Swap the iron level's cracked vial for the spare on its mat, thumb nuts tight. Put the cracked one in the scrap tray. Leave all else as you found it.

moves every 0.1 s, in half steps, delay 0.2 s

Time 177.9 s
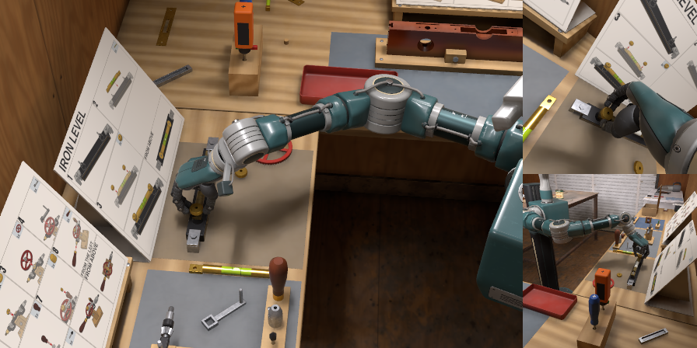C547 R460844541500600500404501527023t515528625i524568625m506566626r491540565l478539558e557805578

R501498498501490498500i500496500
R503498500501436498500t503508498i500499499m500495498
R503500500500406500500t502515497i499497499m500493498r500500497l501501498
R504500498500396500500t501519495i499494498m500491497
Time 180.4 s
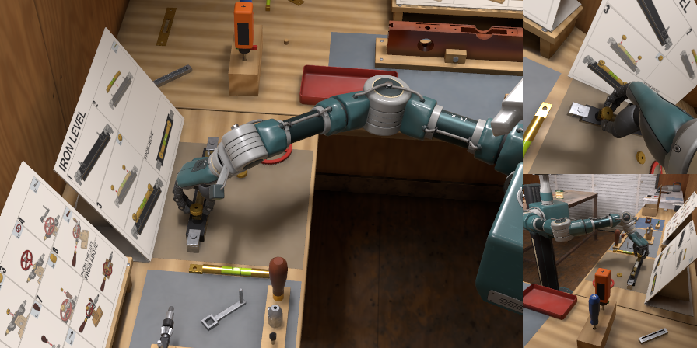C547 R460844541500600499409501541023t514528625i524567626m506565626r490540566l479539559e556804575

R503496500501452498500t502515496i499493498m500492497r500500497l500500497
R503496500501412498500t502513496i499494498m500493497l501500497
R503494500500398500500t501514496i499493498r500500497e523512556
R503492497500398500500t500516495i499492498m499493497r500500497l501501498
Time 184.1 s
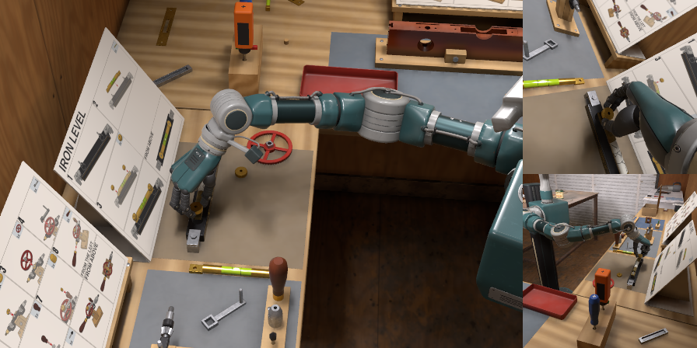C547 R460843540500600499421499439020t514531624i524565625m506567625r490543556l478542551e556811576

R510474495501508498500
R517478496502518501500
R525488498502528501500
R531498497500536500500t502513496i499494498
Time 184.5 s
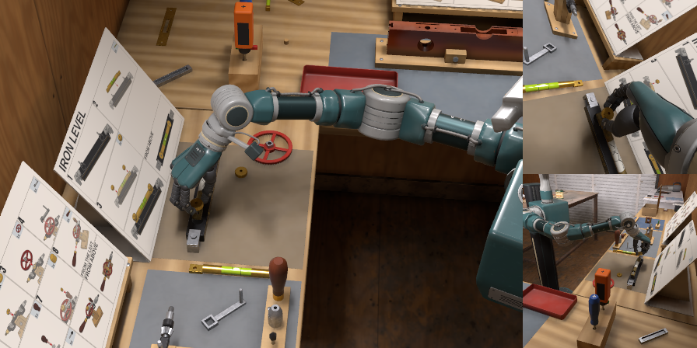C547 R461839540501600500419500442020t514531624i524565625m506567625r490543556l478542551e556809576

R534500494498540499500t502515495i499493498m500493497
R534500494499540502500t502517495i499492498m500492497
R534500494500540500500m500491497
R534502494500540500500e512488520
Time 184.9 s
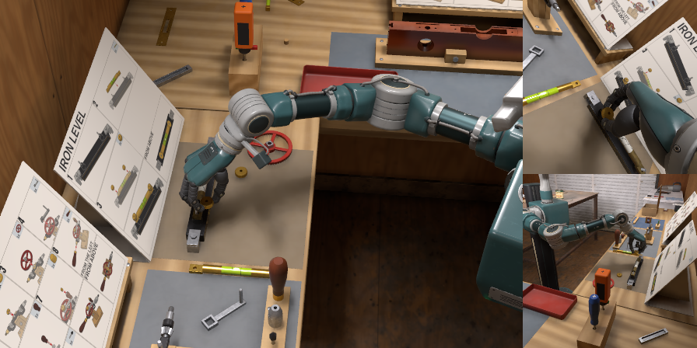C547 R466838540500600500407500464020t514531624i524565625m506567625r490543556l478542551e560810584

R532502493500540500500
R529504493500540500500
R526508494498538499500
R522520495501532498500
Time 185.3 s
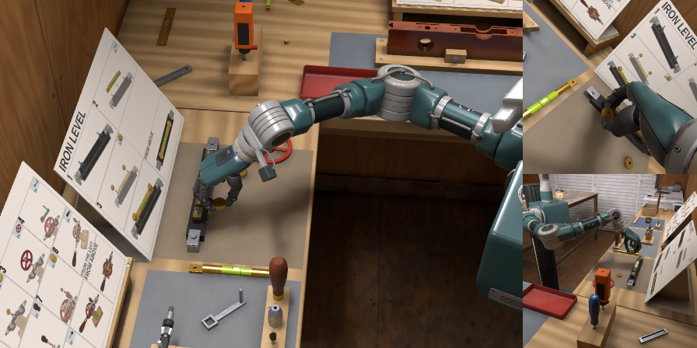C547 R473839539499600500400499491020t514531624i524565625m507567625r490543556l478542551e564808589

R520542496501520498500
R514558496t502512496i498494498m499494497
R508564496
R503556497t502512497
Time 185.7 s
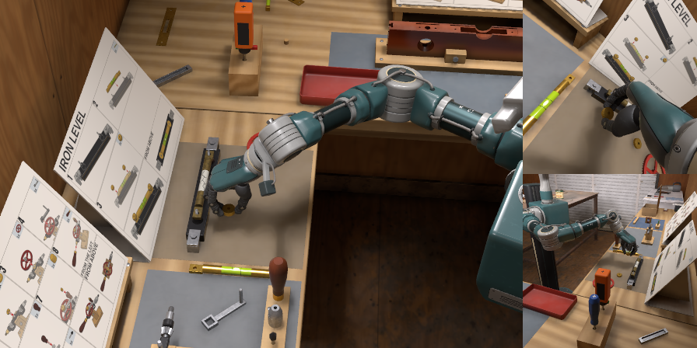C547 R477845539500600500400500510020t514531624i524565625m507567625r490543556l478542551e564809590

R501542496
R501524498t501507498i500497499m500497499
Rt500501500i500499500m500499500
Rt500499500i500501500m500501500
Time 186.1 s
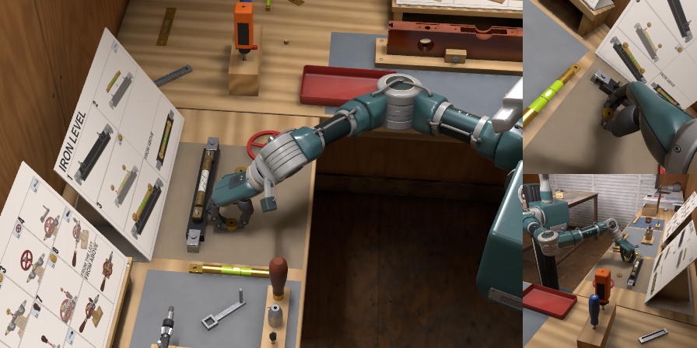C547 R478855539500600500400500510020t514531624i523565625m506567624r490543556l478542551e565816591

Rt500499500i500502500m500502500
R500500497t500499500i500502500m500502500
Rt500498500i500503500m500503500
Rt500492500i500506500m500506500r500498502l500499501
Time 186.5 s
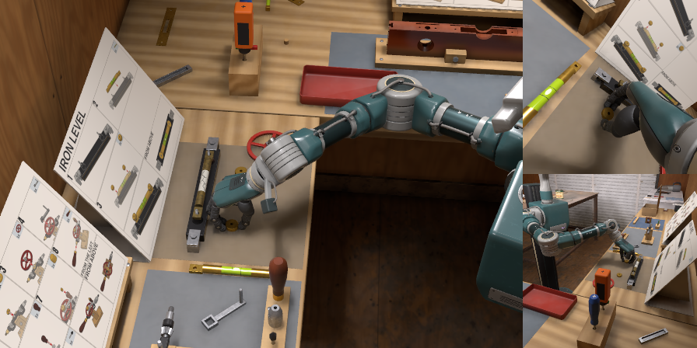C547 R478856539500600500400500510024t514529625i524567625m506569625r490543556l478542551e566817591

Ri500505500m500504500r500498506l501498505
Rm501501500r500500505l500499503
R503496497r500500503l501499505
R503480497r500500502l501499504
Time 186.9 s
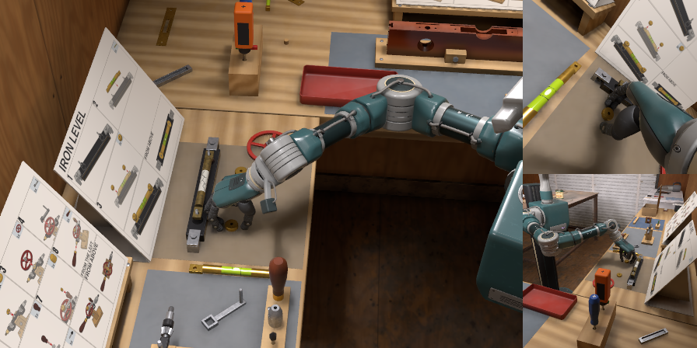C547 R478856539500600500400500510037t514522625i524573625m506574625r490541560l478540554e566817591

R501456498t501502500i500498501m500499501r500499505l501499504e499472502
R496428505t501504499i500499500
R489410517t501510498i500497499m500497499r500500501l501500500
R469428542t500501500i500498500m500498500r500500501l500500501
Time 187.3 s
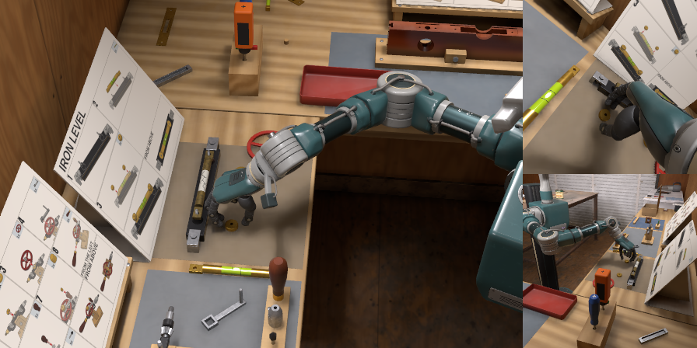C547 R478850539500600500400500509036t515522625i524572626m507572625r490540565l479539559e565814591

R450462571
R439492590t500496501
R441500589
R456520565e491502489
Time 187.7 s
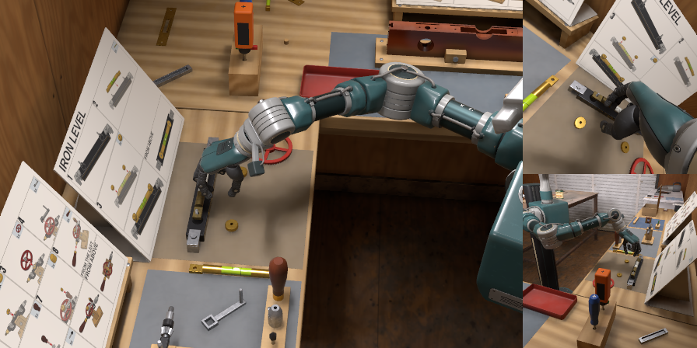C547 R470839549501600500400501510031t515525624i524570626m506570625r490540566l479539560e564808590

R475538536t500502500i500497500m500497500
R490544512t500504499i500497499m500498499l500500499
R497536503t500502500i500498500m500498500
R501520498t500504499i500497499m500498499r500500499
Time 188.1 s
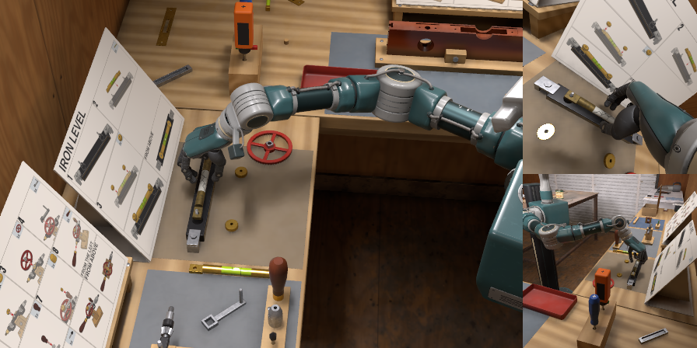C547 R462844561501600500400501509029t515525624i524568626m506569626r490540566l479539560e563808589

Rt501510498i499495499m500495499r500500497l500500498
R501500496t500499500i500501500m500500501r499500500l500500501
Rt500497501i500500501m500500501r500500501
Rt499500502i501498501m500496501
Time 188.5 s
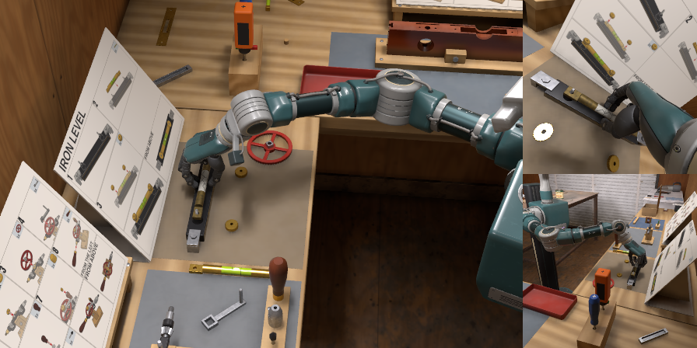C547 R462847562500600500400500510018t516532623i523564625m506565624r490540564l478539558e564811589

Rt500502501i500496500
Rt500505500i500494500m500494500
Rt500506500i500494500m500494500
Ri500499500m500499499
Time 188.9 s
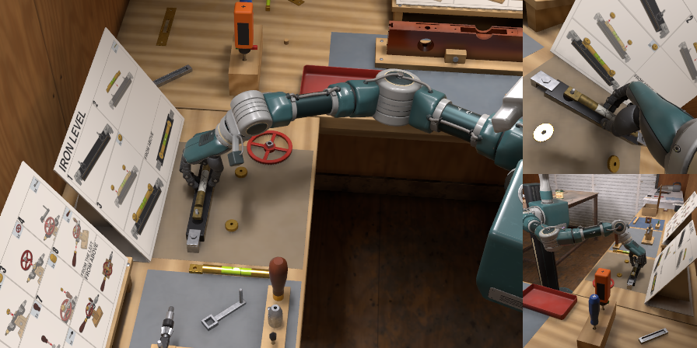C547 R462847562500600500400500510017t515530625i524563625m506562626r490540566l478539560e563811589

Rt500503499i499497499m500497498
Rt501509497i499494498m499494497r500500498l501500498
Rt501514495i499490497m499490496r500500497l501500497
Rt502517494i498489497m499489496
Rr500500497l501500497
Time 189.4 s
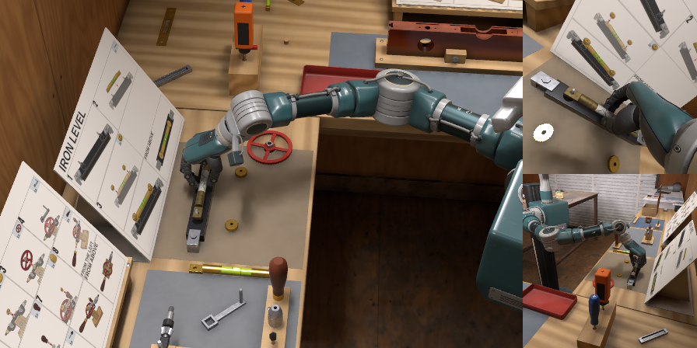C547 R462847562500600500400500510013t515533625i524561626m506561626r490540565l479539559e563811589

Rr500500497
Ri499490496l500500498
Rr500500497l500500498
hold
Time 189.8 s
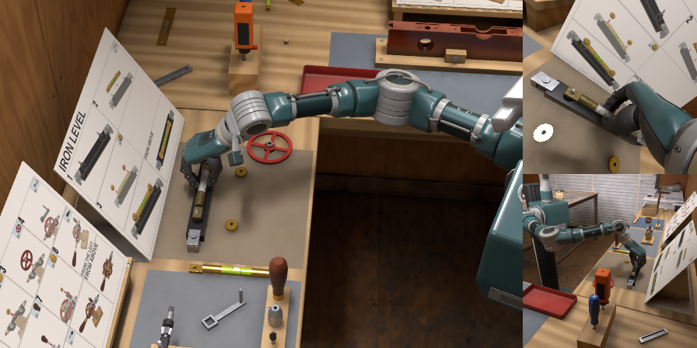C547 R462847562500600500400500510011t515534624i524560626m506560626r491540561l479539555e564811589

Rr500501497l500501498
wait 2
R503488497t501516494r499501499l500501498
R503476497
R503460497
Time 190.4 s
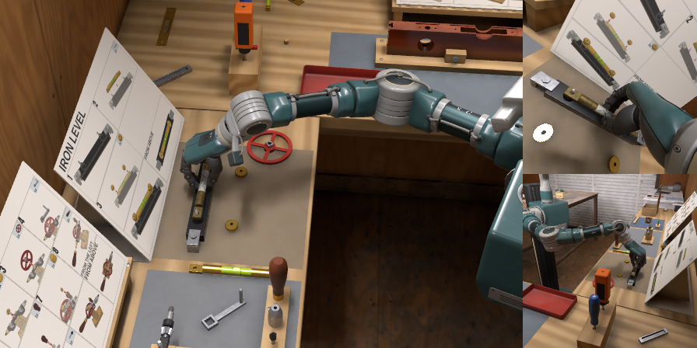C547 R462847562500600500400500510011t515534624i524560626m506560626r491541557l479540553e564811589

R506452500r500501499l500501499
R518448513500492500500
R535456530501484498500
R553472552503474497500
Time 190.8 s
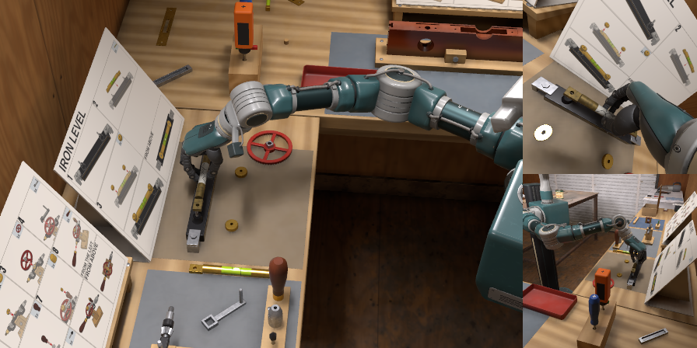C547 R462840562500600500400500509012t515533624i524559625m506560626r490542556l478542551e563808589

R568488565504468495500
R576496575505464494500e561506565
R577498573504462493500
R577498570504462493500
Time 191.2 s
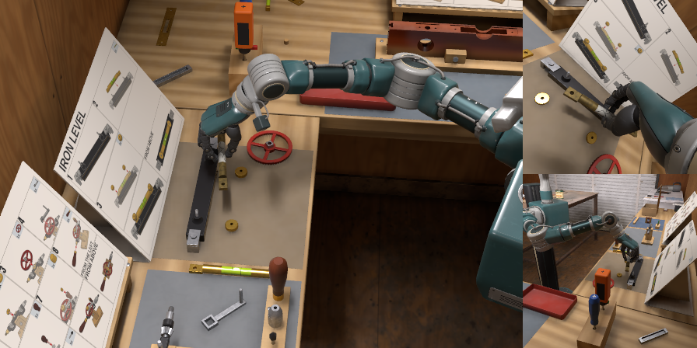C547 R473836573502600502400502491012t515533624i524559625m506560626r490542556l478542550e571808598

R577500570504462493500
R577498573505462494500
R577498573505462494500
R578500572504462493500
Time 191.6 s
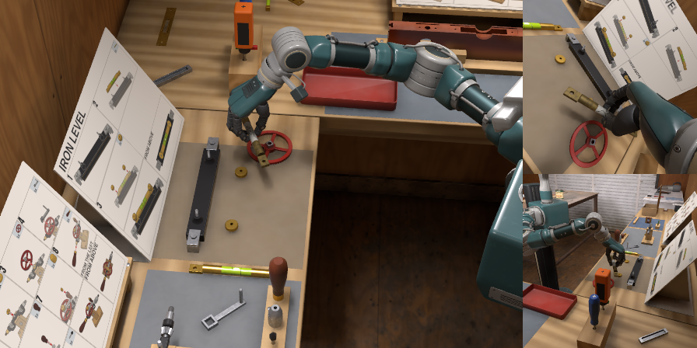C547 R488836589505600506407507465012t515533624i524559625m506560626r490542556l478542550e584809609

R578500572504462493500e546498526
R577498573504462493500e544496522
R577496573505462494500e541494519
R575498572505462494500
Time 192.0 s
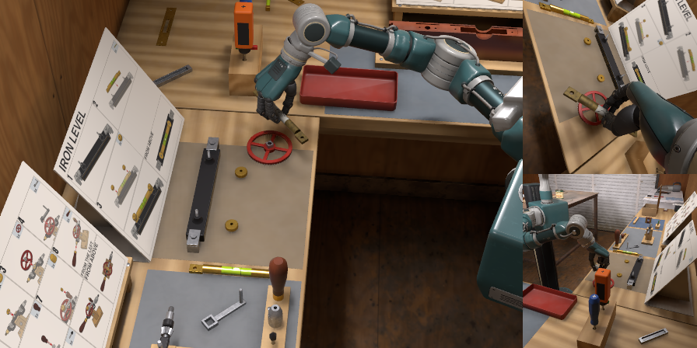C547 R504836604507599511419512442012t515533624i524559625m506560626r490542556l478542550e595810616

R578500572505462494500
R578500572504462493500
R578498572505462491500
R575498572506462492500
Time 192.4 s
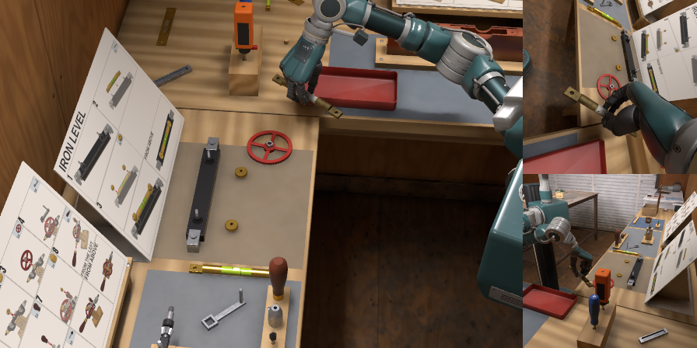C547 R519836619507599516438516423012t515533624i524559625m506560626r490542556l478542550e603810619

R575498572505462494500
R577498570504464493500e520486507
R572498566504466493500e515486504
R557498551504472495500e509488502
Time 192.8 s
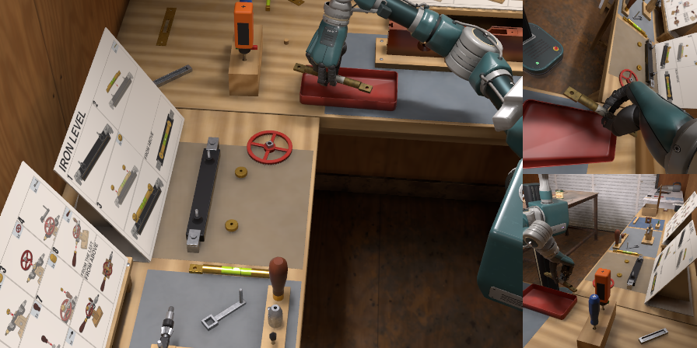C547 R534836635506598520461521410012t515533624i524559625m506560626r490542556l478542550e609809621

R540498534503480497500e502492501
R520498514503490497500e500492500
R507498504e496498499
hold
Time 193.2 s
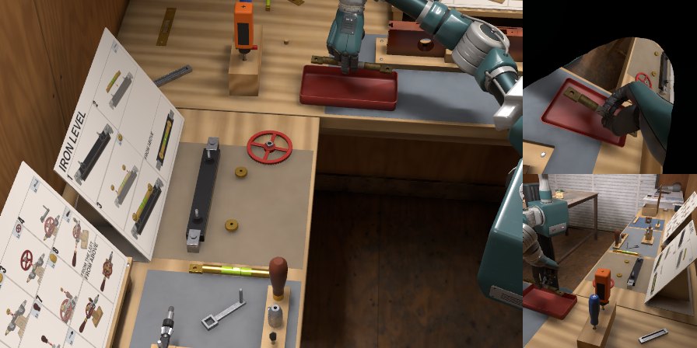C547 R545836645505597523478523405012t515533624i524559625m506560626r490542556l478542550e612806622

hold
hold
hold
R497514495
R495532493
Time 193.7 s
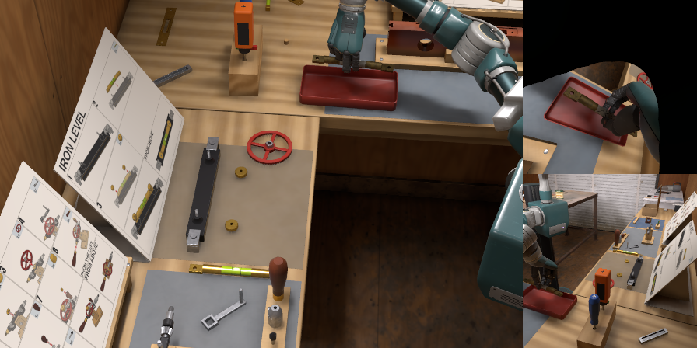C547 R545836646506597523478524405012t515533624i524559625m506560626r490542556l478542550e612806622

R492552494500498500500
R494560495
R497560495
R501552496
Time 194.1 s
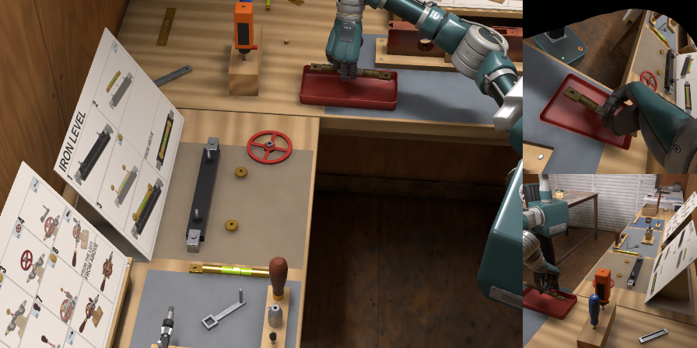C547 R544843645506597523479524405012t515533624i524559625m506560626r490542556l478542550e612809622

R503538497
R503526497t502513496i498493498m500494497r500501500
R500512497t501504499i499498499m500498499r500501500
R500502497500498500500t500499500i500501500m500501500r500499500
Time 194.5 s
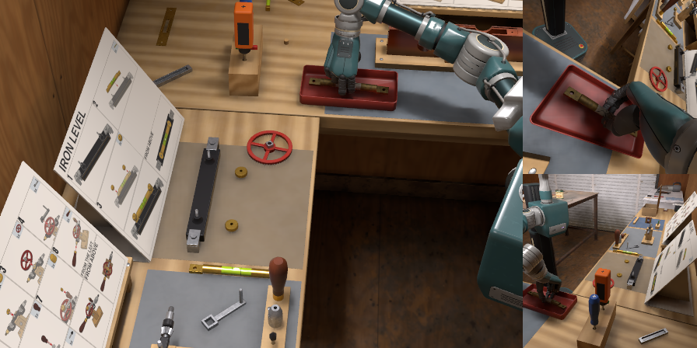C547 R544853645505597523479524405012t515533624i524559625m506560626r490542556l478542550e613814622

R500500497t500499500m500501500r500499500
R500500497502500501500t500499500i501502500m500502500
R501500496502502501500t500499500i500504500m500503500
Rt500495499i500508500m500508500r500500501l500499501
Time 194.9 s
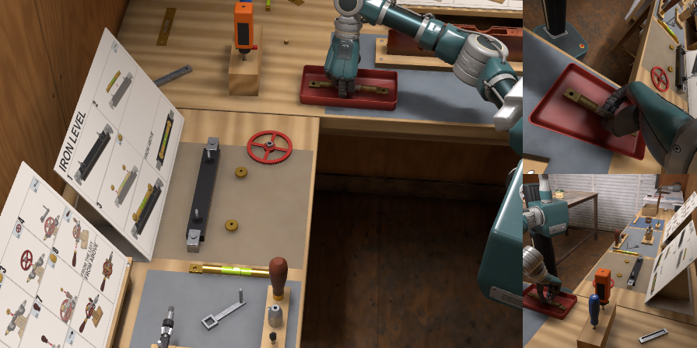C547 R544854645505597523480524405015t515530625i524560625m506561626r490542556l478542550e613814622

Rt500491500i500514501m500513500r500499502l500499503
Rt500493500i500514501m500513500r500499506l501497504
Ri500513501m500511500r500499505l501498505
Ri500511501l500499503
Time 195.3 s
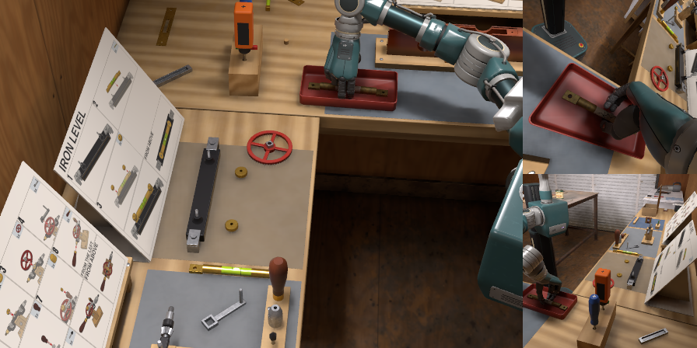C547 R544854645505597523479524405029t515524624i524567625m506569625r490541558l478541552e614814622

Rr500500502l500500502
Rr500500502l500500502
R500502497m500502501
R500486497i501507501m500501501r500500502l501500502
R500466494t500501500i501506501m500503501r500500502l501500502
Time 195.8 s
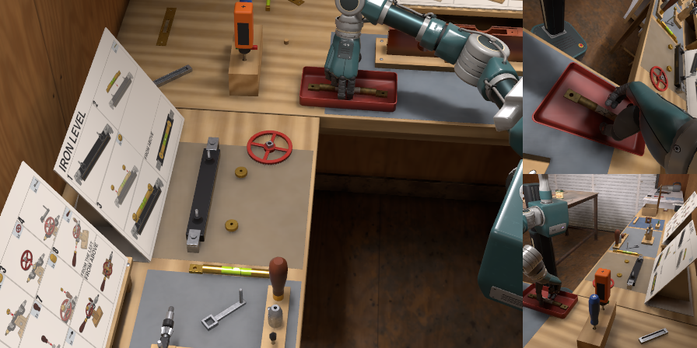C547 R544854645505597523479524405037t515522624i523572625m506575625r490541563l478539557e614814622

R494440482t501506499i500496500m500498499r500500501l500500501e489470501
R487426463500500500500t501512498i499490499m500494499r500500498l500501498
R473442435497498500500t500498500i500496500m500496500r500500501l500500501
R462474412494498500500l500500501
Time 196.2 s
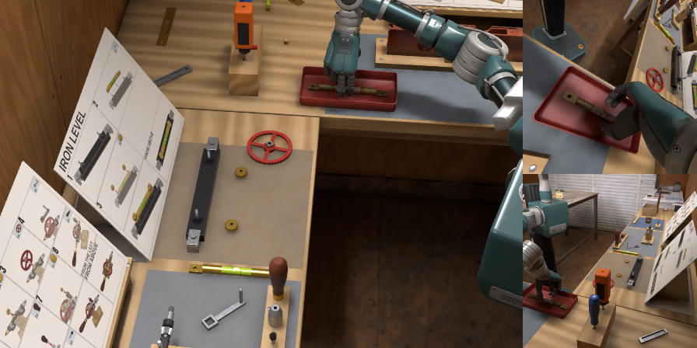C547 R543848644505597523479524405038t515523624i524577626m506576625r490541565l479539559e613812622

R455496402494498500500
R453500397494498500500
R455498396494496500500
R453498397e463508487
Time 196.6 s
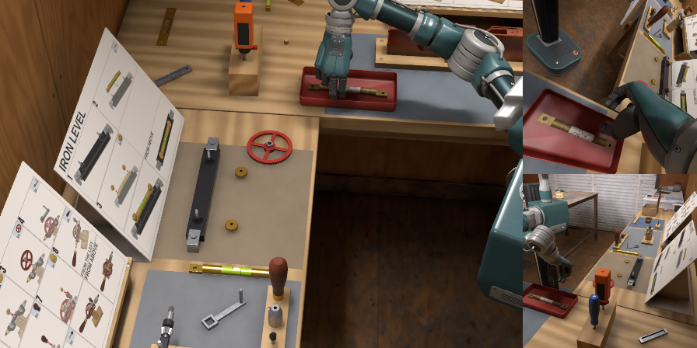C547 R536841629505598521480521404035t515522624i524572626m506572625r490541566l478539560e609811621

R455500399496498502500e463502487
R455500399493498502500
R453498397493498502500
R453500397493498502500
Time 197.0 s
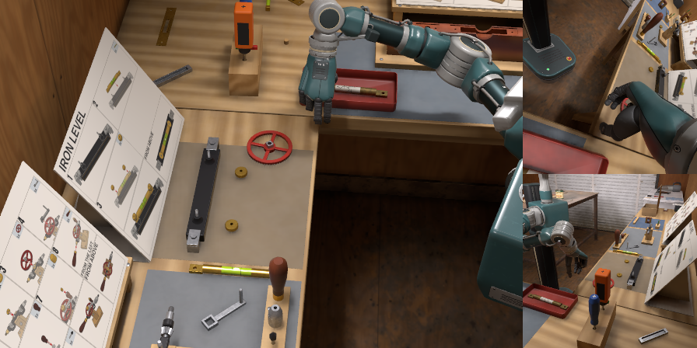C547 R527841608504598518482519403036t515522624i524573626m506572625r490541566l478539560e602812619

R453498397494498500500
R455498399494498500500
R453498397496496502500e446500467
R455500399495496503500e448500466
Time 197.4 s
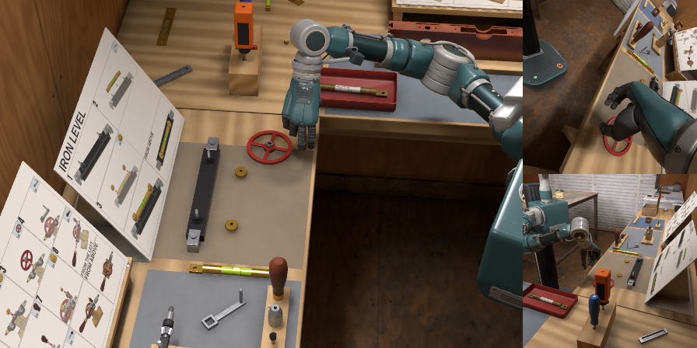C547 R517841588503599514483514402036t515522624i524573626m506572625r490541566l478539560e593814614

R455498399495498503500e446500462
R455498399493498502500e441502455
R453500397494498500500e441502450
R453500397494498500500e443500446
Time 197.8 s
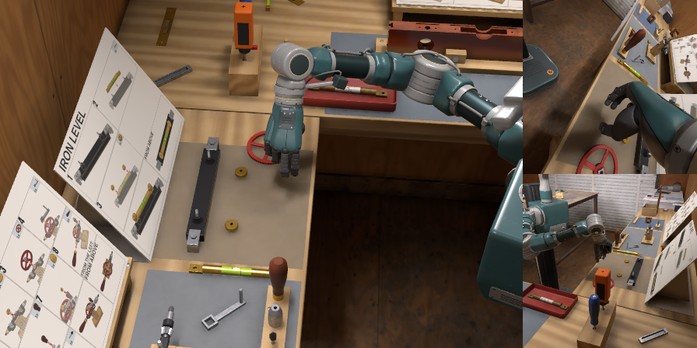C547 R508840567502599510485511402036t515522624i524573626m506572625r490541566l478539560e581814607

R455500399496498502500e446500443
R455498399495498503500e445494441
R455498399495498503500
R455498399493498502500
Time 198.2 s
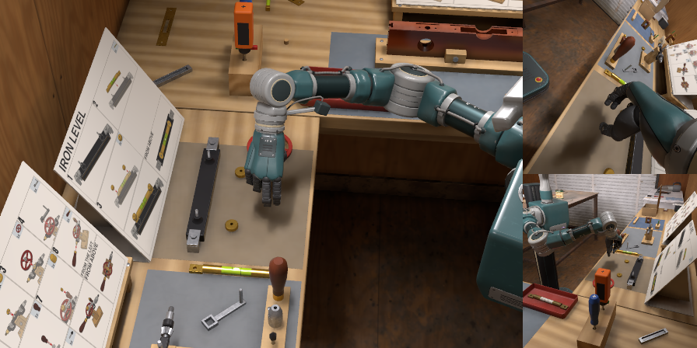C547 R498841547502600507486507401036t515522624i524573626m506572625r490541566l478539560e570814596

R453500397494498500500
R455500399496498502500
R457510403496498502500
R463520414496498502500e469486429
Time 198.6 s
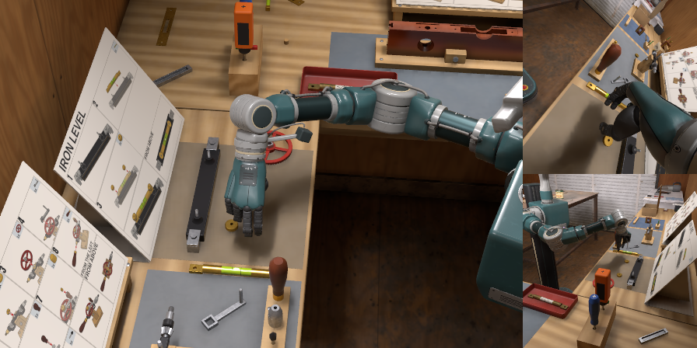C547 R489840527501600503488503401036t515522624i524573626m506572625r490541566l478539560e559813582

R475534442496498502500e482482459
R489536475e498490490
R501528498
R503512503
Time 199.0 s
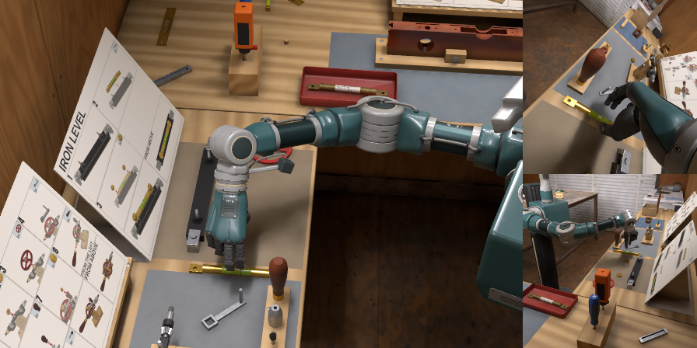C547 R481844510501600500490500401036t515522624i524573626m506573625r490541566l478539560e553810568

hold
hold
hold
hold
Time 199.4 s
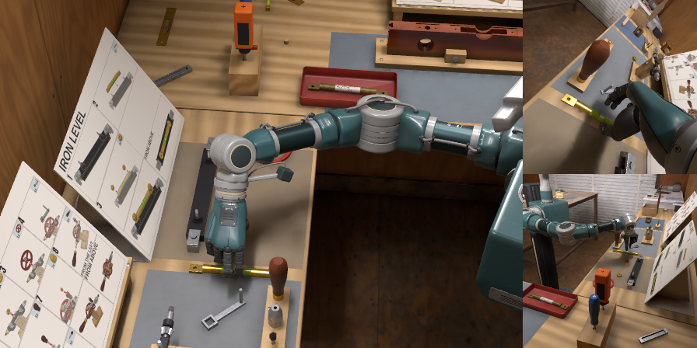C547 R481848510500600500489500401036t515522624i524573626m506572625r490541566l478539560e553810569

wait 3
R500516500t500501500i500498500m500499500e497498497
R498534499t501506499i500496499m500497499r500500499l501500499e497498497
R498538499t500505500i500495500m500495500r500499500l501500500e501506498
R501530498t500504500i500498500m500498500e498506499
R504518498t500499500i500499500
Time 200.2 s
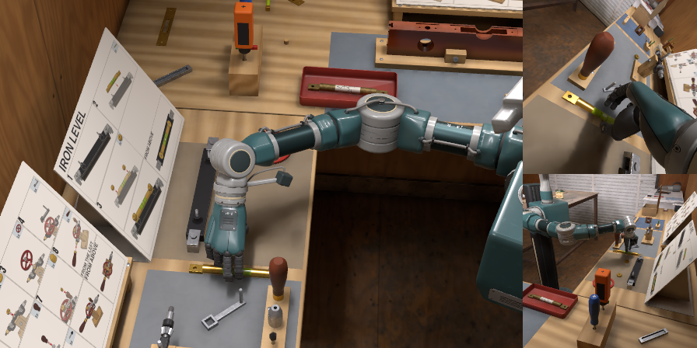C547 R481852510500600500489500401030t515525624i524570625m506570625r490541566l479539559e553810569

Rt500501500i500498500m500499500
Rt501508498i499495499m500495499r500501498l500500498
Rt500503500i500497500m500496500r500501500l499500500
Rt500502501i500496500m500496500l500500501
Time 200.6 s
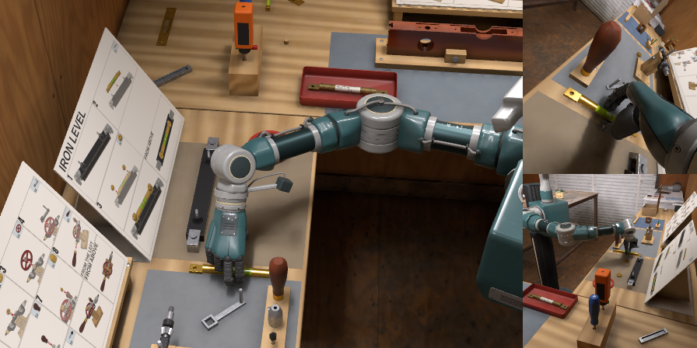C547 R481855510500600500489500401026t515527624i524567625m506568625r490540566l479539559e553811570

Rm500496501r500500501l500500501
Rt500502500i500496500m500496500
Rt500504500i500496500m500495500
Rt500504500i500496500m500495500
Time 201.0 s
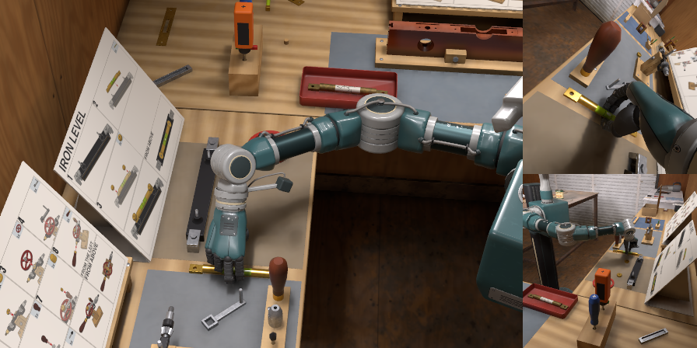C547 R481855510500600500489500401017t515530624i524562625m506562625r490541566l479539560e553811570

Rt500501500i500499500m500499500
R501500498t500507498i499497499m500497498r500500498l500500499
Rt501514495i499494497m500494496r500500497l501500497
Rt501517494i499493497m500493496
Rt501515495r499500497l501501497
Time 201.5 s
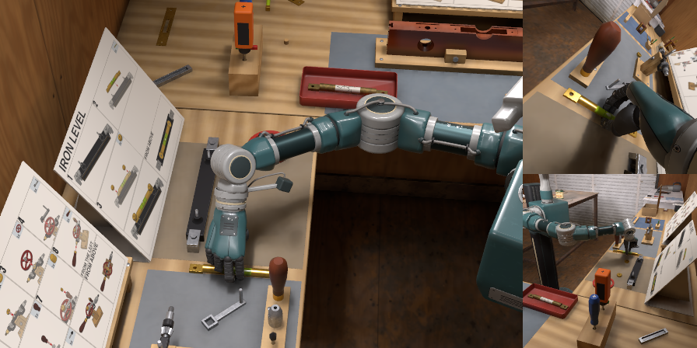C547 R481855510500600500489500401014t515531625i524560625m506560626r490541566l479539559e553811570

R501498498500498500500t501516495i499492498m499492497r499500497
Rr500500497l500500498
Rr500500497l500500498
hold
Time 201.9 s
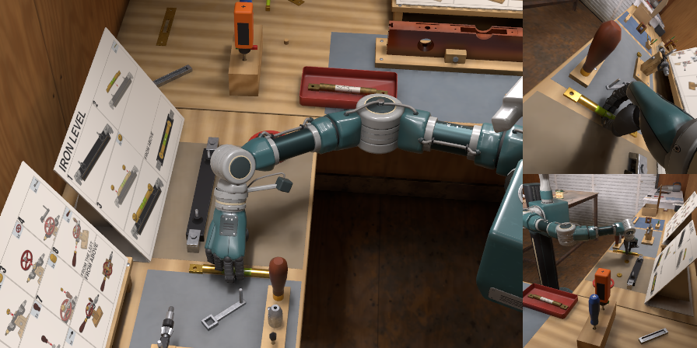C547 R481856510500600500490500401012t516533624i524560625m507560625r490540562l479540556e553811570

Rr500501497l500501498
hold
hold
R501478498i498492497r500501498l500501498
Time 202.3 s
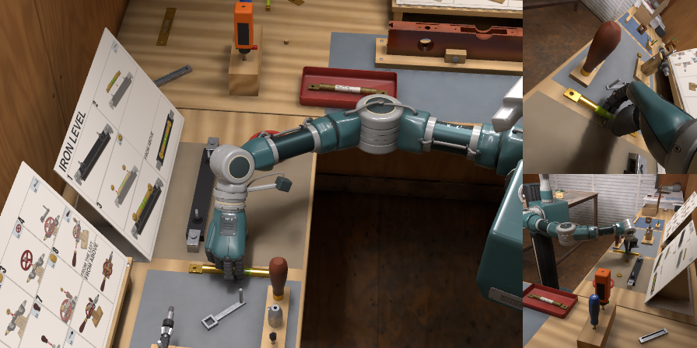C547 R481855510500600499490499400012t515533624i524560625m506560625r490541558l478540553e553811569

R503454500e497468500
R503426503e503444500
R505418512502504501500
R508432533500514500500
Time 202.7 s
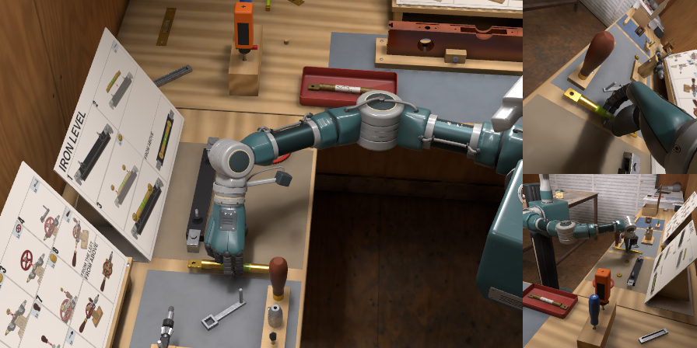C547 R481850510500600499490500400012t515533624i523559625m506560625r490542556l478541551e553809569

R512456557500528500500
R514482580500536500500
R515492591500540500500
R516498592500540500500
